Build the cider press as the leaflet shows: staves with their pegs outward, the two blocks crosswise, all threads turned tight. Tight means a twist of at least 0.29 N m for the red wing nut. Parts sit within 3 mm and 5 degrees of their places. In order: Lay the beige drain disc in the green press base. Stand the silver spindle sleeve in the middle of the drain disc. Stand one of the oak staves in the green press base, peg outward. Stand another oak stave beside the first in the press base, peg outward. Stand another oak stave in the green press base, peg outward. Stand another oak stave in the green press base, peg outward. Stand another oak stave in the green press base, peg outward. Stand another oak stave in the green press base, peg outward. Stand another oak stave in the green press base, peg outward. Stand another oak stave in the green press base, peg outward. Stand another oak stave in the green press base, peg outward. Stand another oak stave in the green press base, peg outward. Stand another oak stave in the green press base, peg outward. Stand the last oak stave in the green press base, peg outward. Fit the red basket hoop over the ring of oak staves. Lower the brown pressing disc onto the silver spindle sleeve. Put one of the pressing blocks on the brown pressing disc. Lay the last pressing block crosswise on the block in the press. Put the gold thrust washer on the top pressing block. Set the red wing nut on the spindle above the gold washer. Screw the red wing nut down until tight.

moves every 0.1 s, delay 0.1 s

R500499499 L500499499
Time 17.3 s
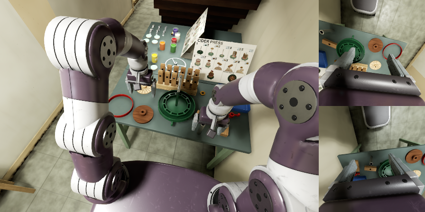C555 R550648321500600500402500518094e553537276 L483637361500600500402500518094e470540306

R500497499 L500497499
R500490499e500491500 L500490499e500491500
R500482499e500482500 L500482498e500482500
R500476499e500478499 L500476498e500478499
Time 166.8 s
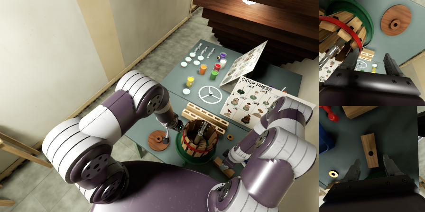C555 R595726306500600500426500432065e599600310 L523686343525592529412509547074e490569305

R500501499 L483521503508512498500
L474536503509518498500
L471546504508521496500
L474550503507521492500
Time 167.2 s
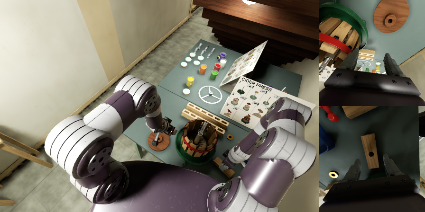C555 R596727306500600500426500432065e599600310 L515696346532588535423504563074e486579310

R498499500500501500500 L479548501508520490500
L483543500510517489500
L487531500509512491500
L491519499507507494500
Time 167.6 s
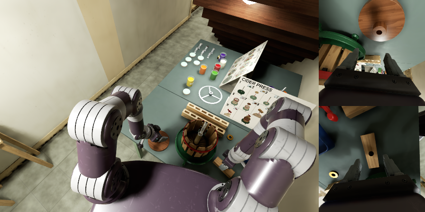C555 R596727306500600500426500433065e599600309 L506718347554578532446503584074e473604323

L495509499e490516495
L498503500502500500500e497506493
Le500501498
hold
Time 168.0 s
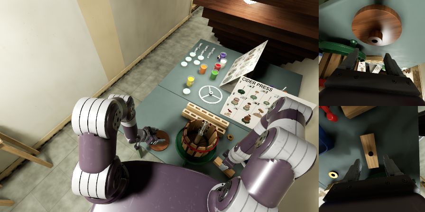C555 R596726306500600500426500433065e599600310 L504722347560573533452500588074e468611323

hold
hold
L499503499
L499508499
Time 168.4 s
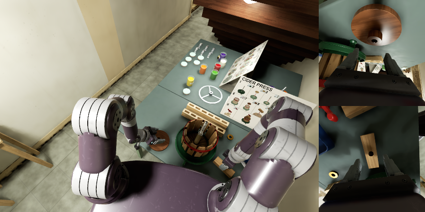C555 R596726306500600500426500433065e599600310 L504722347560573533451500587074e468611323

L499514500
L498518499
L498519499
L499518499500500500500
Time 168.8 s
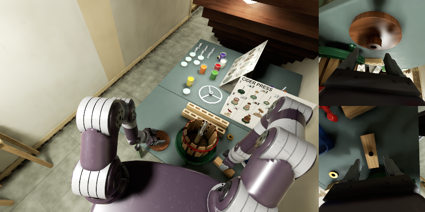C555 R595726306500600500426500433065e599600310 L504728347560573533452500587074e468617324

L499513499
L499507499500500500460
L499502499500500500460
L499500499500500500460
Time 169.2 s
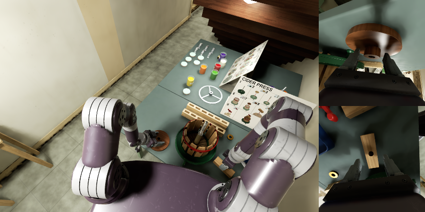C555 R596726306500600500426500433065e599600310 L504735347560573533452500588053e468624324

L499499500500500500490
L500499500500500500490
L500494500500500500490
L500487500
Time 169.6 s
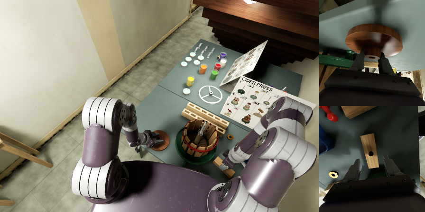C555 R596726306500600500426500433065e599600310 L504735348560573533452500588040e468624324

L502474502
L505462505501501500500
L510452511502502501500
L513446514502503501500
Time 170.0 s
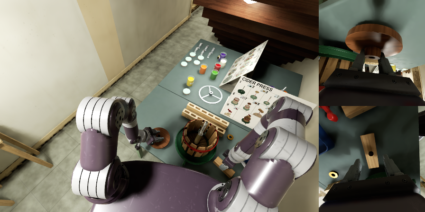C555 R596726306500600500426500433065e599600310 L505724349559573533452499588040e469613324

L516443517502503500500
L516442518502502500500
L517441518502502500500
L520442516502503500500
